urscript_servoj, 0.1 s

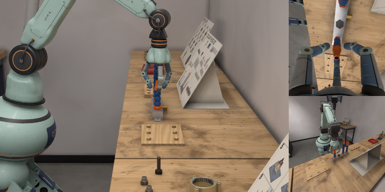R joints 10 18 96 2 58 11, 467 -82 986, -2 1 -100, 92 -38 -3, 42, tips 0 -29 146, 25 15 146, -25 14 147. Torso joints 234. Base. Camera 405 -1854 1410, 1 97 -25, 100 -1 0
servoj([0.1765, 0.3070, 1.6754, 0.0428, 1.0210, 0.1977])
rq_move(179)
set_thumb([0.000, -0.029, 0.146])
set_index([0.025, 0.015, 0.146])
set_middle([-0.025, 0.014, 0.147])
set_torso([0.234])
set_base([0.000, 0.000, 0.0000])

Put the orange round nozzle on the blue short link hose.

servoj([0.1767, 0.3018, 1.6709, 0.0426, 1.0306, 0.1979])
rq_move(178)
set_thumb([0.000, -0.029, 0.147])
set_middle([-0.026, 0.015, 0.146])
